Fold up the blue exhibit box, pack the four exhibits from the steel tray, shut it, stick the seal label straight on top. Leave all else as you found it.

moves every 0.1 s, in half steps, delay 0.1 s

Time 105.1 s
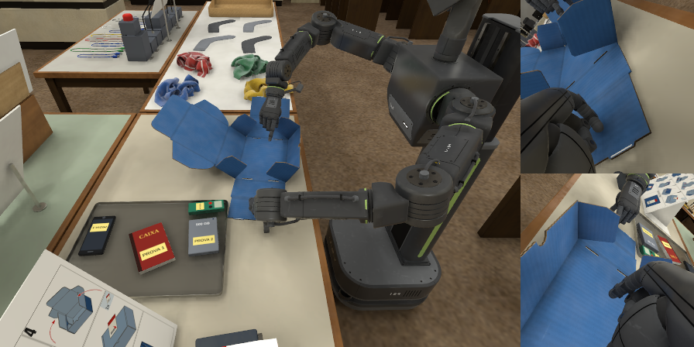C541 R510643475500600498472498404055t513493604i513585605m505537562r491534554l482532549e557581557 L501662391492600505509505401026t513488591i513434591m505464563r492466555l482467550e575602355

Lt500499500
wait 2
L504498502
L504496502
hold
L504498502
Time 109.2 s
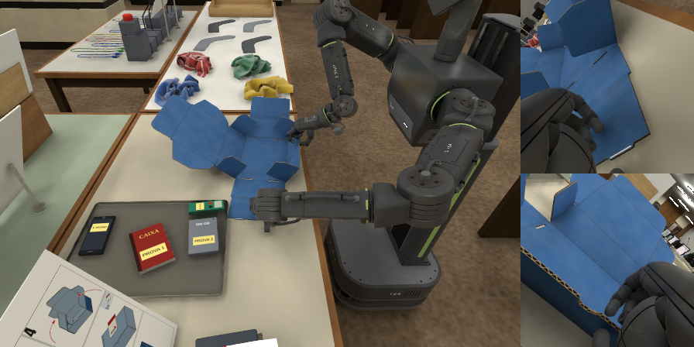C541 R529650465474597503404474512007t514525590i515551592m505537563r491534555l482533550e555560513 L502662391492600505509505401025t513487591i513434592m505464563r492466555l482467550e576602355

Ri501495500
Rt500503500i500495500
Rt500503500i501495499
Rt499504500i500495499
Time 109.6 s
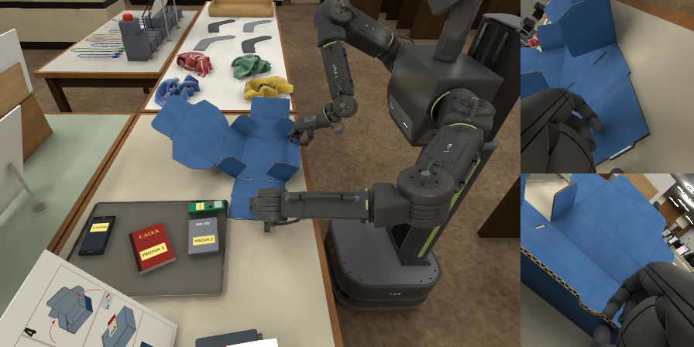C541 R529650465474597503404474512000t515528590i516545592m505537563r491534555l482533550e555560513 L502662391492600505509505401025t513487591i513434592m505464563r492466555l482467550e576602355

Rt500504500
Rt500499500i499500500
Rt501504497i501495497m500500499r500500499
Rt501509494i502491493m500500497r500500497l500500498
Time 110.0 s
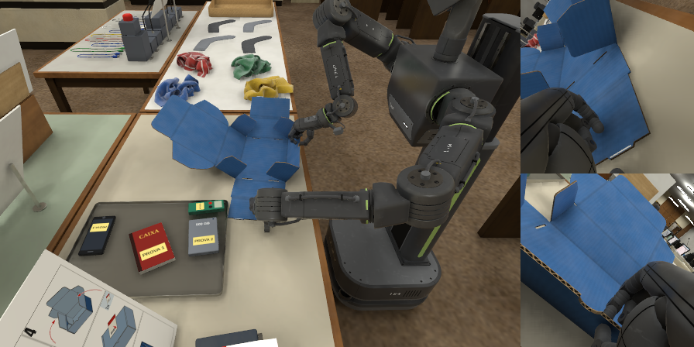C541 R529650465474597503404474512000t515529591i516544592m505537563r491534555l482533550e555560513 L502662391492600505509505401025t513487591i513434592m505464563r492466555l482467550e576602355

Rt502513492i503488491
Rt502513493m500500497
Ri502488492m500500497r500500498l501500498
Rr500500498
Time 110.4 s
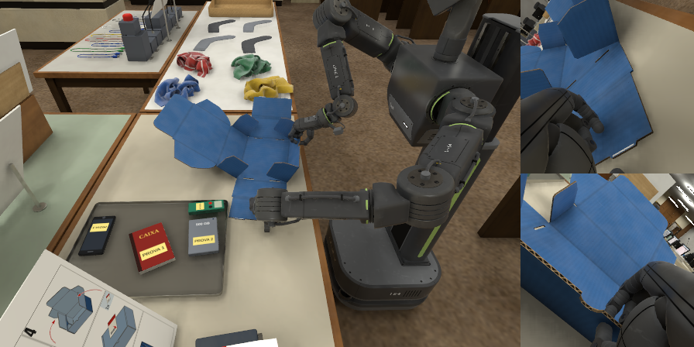C541 R529650465474597503404474512000t515530589i516543591m505537559r491534552l482533547e555560513 L502662391492600505509505401025t513487591i513434592m505464563r492466555l482467550e576602355

Rm500500497r500500498l501501498
Rr500500498l500500498
hold
R500498503500500497500m500500498r500500498l500500498
R494490503499500487500 L503494500511500500500
R487480504496500476500 L503492500523500501500
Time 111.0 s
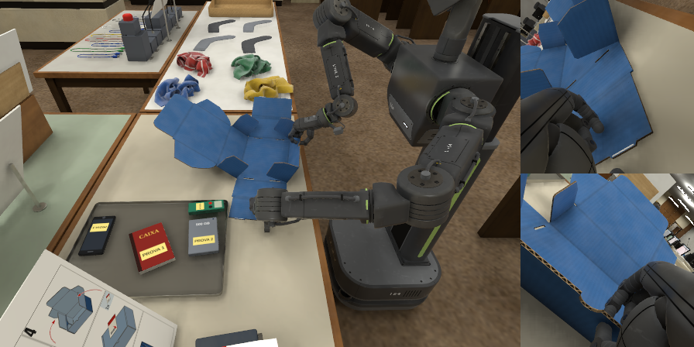C541 R529649465476597503404475511000t515530589i517543591m505537555r492534549l482533544e555560514 L502662391492600506509506401025t513487591i513434592m505464563r492466555l482467550e576602355

R482472504495500469500t501512494i502488492m500500498r500501499l500501499 L503490497532500502500
R483470502495500469500 L503490497537500504500
R483472502495500472500e503500552 L503488497537500504500e503522503
R484474504494500473500e496512554 L506490500535500505500e501520499
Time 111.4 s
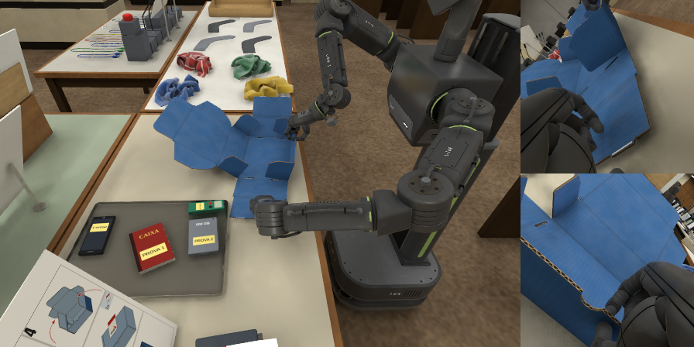C541 R527645465492600501401492512000t515531590i516542591m505537553r492535548l482534543e556557522 L502660391491597524508525404025t513487591i513434592m505464563r492466555l482467550e577606355

R483476505494500473500m500501499r500501499l500501500e496518551 L507492513525500503500
R483476505495500472500 L506496527
R483478505496498473500 L508498540
R483478505495498474500 L508498543e501512501
